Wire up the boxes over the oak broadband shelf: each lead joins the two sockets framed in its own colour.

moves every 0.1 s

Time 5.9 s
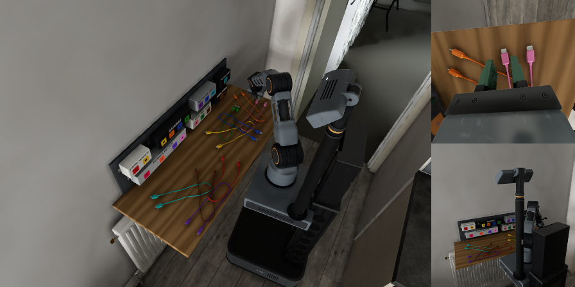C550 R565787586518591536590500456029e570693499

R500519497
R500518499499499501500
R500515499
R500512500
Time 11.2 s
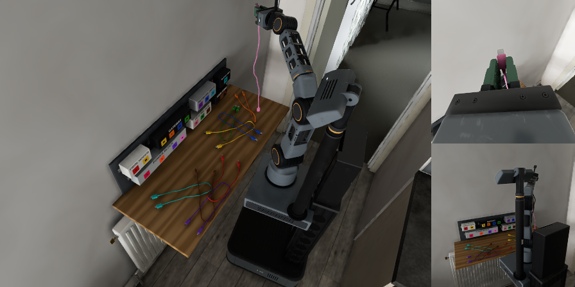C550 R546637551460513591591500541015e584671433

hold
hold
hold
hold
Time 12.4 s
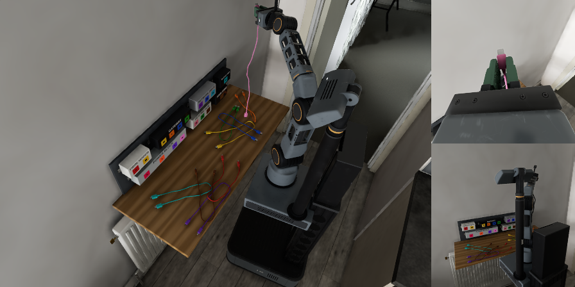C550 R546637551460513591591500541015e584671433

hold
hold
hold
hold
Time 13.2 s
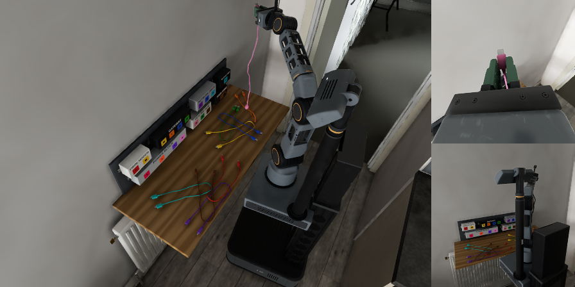C550 R546637551460513591591500541015e584671433

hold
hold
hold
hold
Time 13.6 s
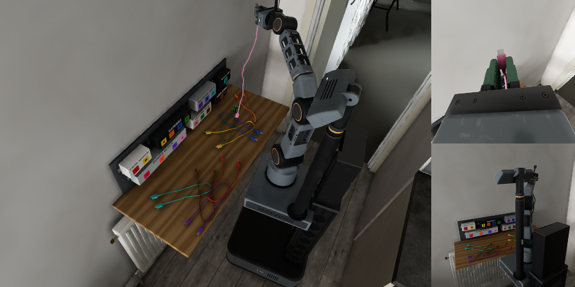C550 R546637551460513591591500541015e584671433

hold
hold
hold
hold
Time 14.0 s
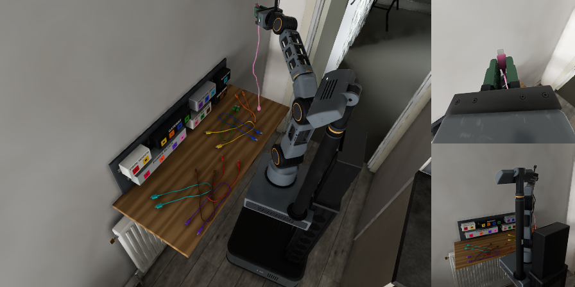C550 R546637551460513591591500541015e584671433

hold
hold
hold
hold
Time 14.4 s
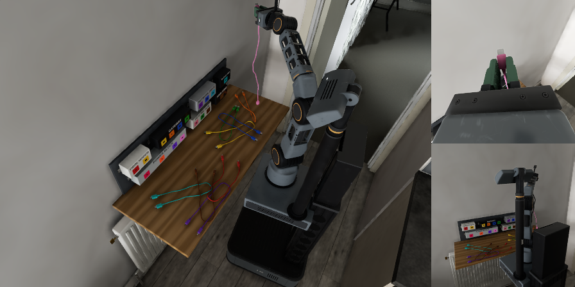C550 R546637551460513591591500541015e584671433

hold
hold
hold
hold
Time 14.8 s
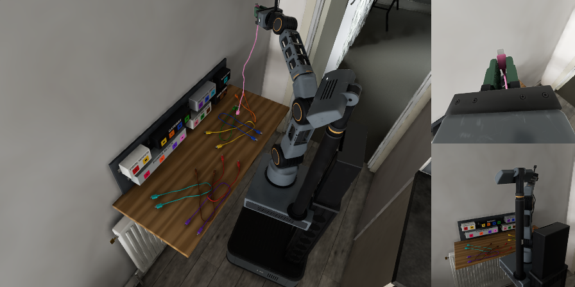C550 R546637551460513591591500541015e584671433

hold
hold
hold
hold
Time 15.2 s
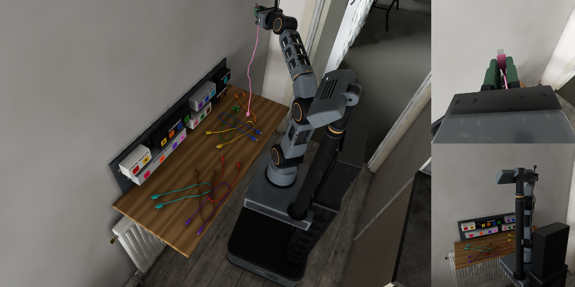C550 R546637551460513591591500541015e584671433

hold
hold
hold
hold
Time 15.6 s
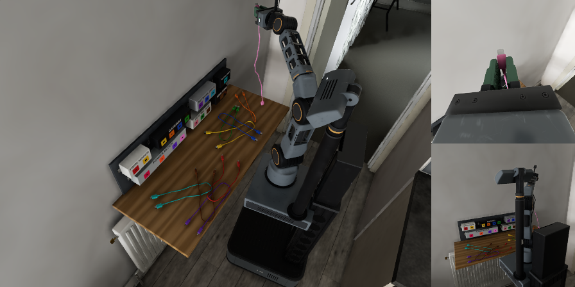C550 R546637551460513591591500541015e584671433

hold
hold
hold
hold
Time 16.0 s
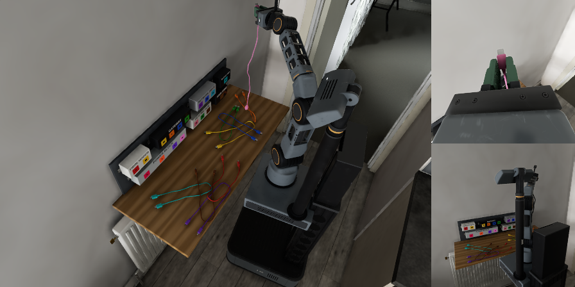C550 R546637551460513591591500541015e584671433

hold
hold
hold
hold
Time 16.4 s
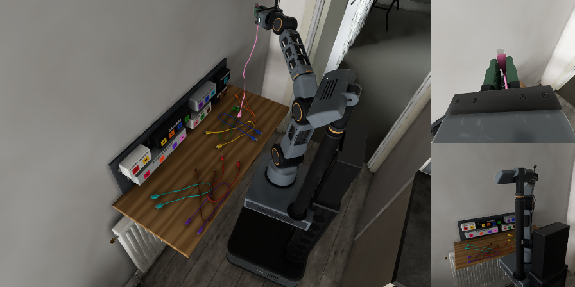C550 R546637551460513591591500541015e584671433

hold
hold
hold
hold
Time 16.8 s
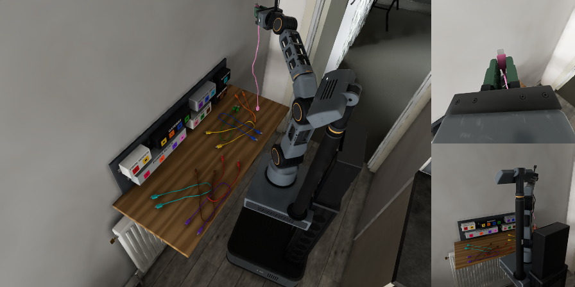C550 R546637551460513591591500541015e584671433

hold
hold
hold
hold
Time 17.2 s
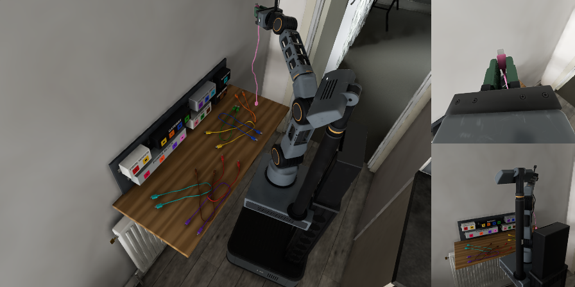C550 R546637551460513591591500541015e584671433

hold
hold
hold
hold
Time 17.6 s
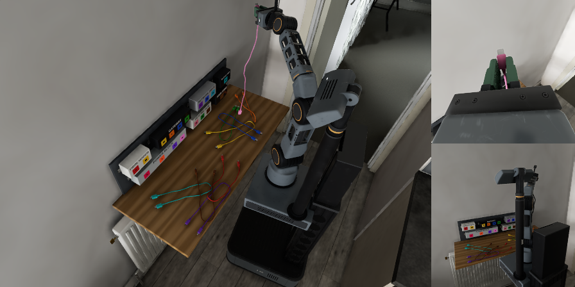C550 R546637551460513591591500541015e584671433

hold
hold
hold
R494496491500498500500
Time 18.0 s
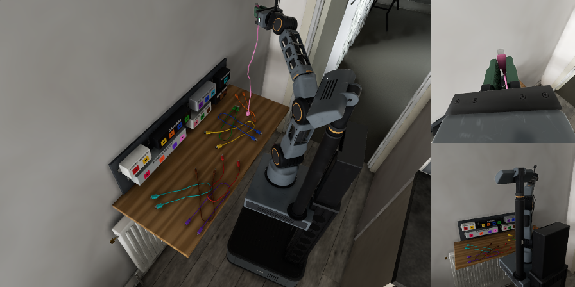C550 R545637551459513590591500541015e584671433

R487492481500496500500
R480491468500493500500
R475494461500492500500
R471500457500491500500
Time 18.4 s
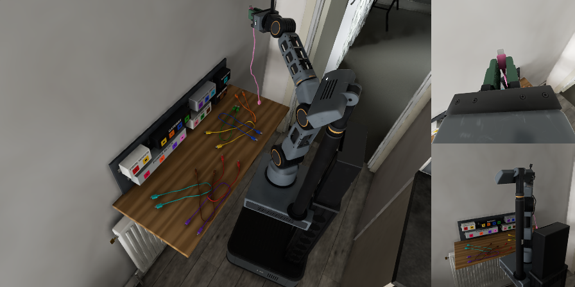C550 R536634537451512586587500549015e587672428

R469507456500490500500
R468517458499490500500
R469526462498490499500
R471535468495491496500
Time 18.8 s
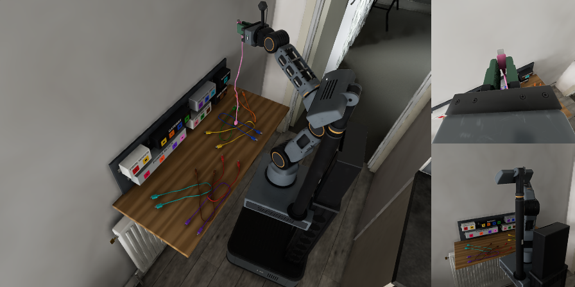C550 R525640522441513580580500559015e597675421

R473543473491491493500
R476549479489492491500
R478552483488493490500
R481554486488494488500
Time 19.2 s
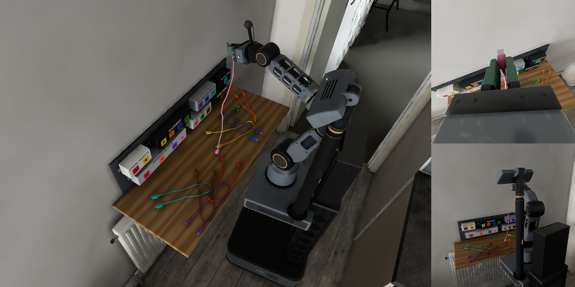C550 R514662512435533568573500569015e603677422

R482554488488494488500
R482554488488494488500
R482554488488495488500
R483554488488495488500
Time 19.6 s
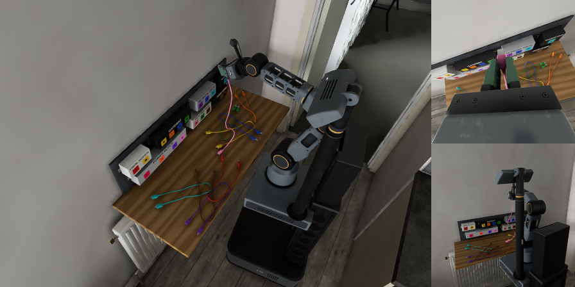C550 R507684506438555556567500574015e603676426

R483554488489496487500
R483553488489496487500
R483553488489496487500
R484553488489496487500
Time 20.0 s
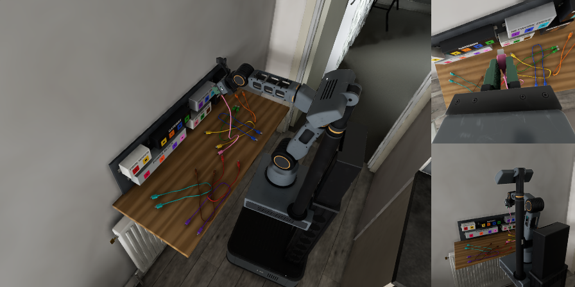C550 R501704502446571544563500577015e598673432

R484553487490497487500
R484553487490497487500
R484553488490498488500
R484551489491498490500
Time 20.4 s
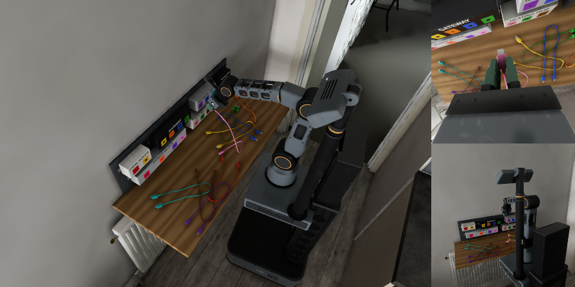C550 R493729496461587530560500580015e588671440

R484551489493498491500
R483551489496498495500
R482552490499498498500
R481551492500497500500
